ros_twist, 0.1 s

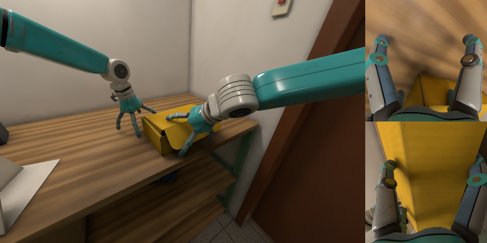R 525 -31 916, 58 40 -71, -81 32 -49, 126, tips 0 -76 122, 90 0 112, 0 95 109, -76 0 122. L 615 165 888, 17 -15 -97, 96 24 13, 126, tips 0 85 116, 84 0 116, 0 -85 116, -83 0 117. Base. Head -2 29. Camera 167 -3 1146, 87 -3 -49, -3 -100 0

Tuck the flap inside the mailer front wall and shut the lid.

right_twist: {linear: {x: 0.029, y: 0.019, z: 0.044}, angular: {x: -0.13, y: 0.18, z: 0.01}}
right_gripper: {position: 0.126}
right_thumb: {thumb_x: 0.000, thumb_y: 0.000, thumb_z: 0.000}
right_index: {index_x: 0.000, index_y: 0.000, index_z: 0.000}
right_middle: {middle_x: 0.000, middle_y: 0.000, middle_z: 0.000}
right_ring: {ring_x: 0.000, ring_y: 0.000, ring_z: 0.000}
left_twist: {linear: {x: 0.000, y: 0.000, z: 0.000}, angular: {x: 0.00, y: 0.00, z: 0.00}}
left_gripper: {position: 0.126}
left_thumb: {thumb_x: 0.000, thumb_y: 0.000, thumb_z: 0.000}
left_index: {index_x: 0.000, index_y: 0.000, index_z: 0.000}
left_middle: {middle_x: 0.000, middle_y: 0.000, middle_z: 0.000}
left_ring: {ring_x: 0.000, ring_y: 0.000, ring_z: 0.000}
cmd_vel: {linear: {x: 0.000, y: 0.000}, angular: {z: 0.00}}
head: {pan: 0.00, tilt: 0.00}
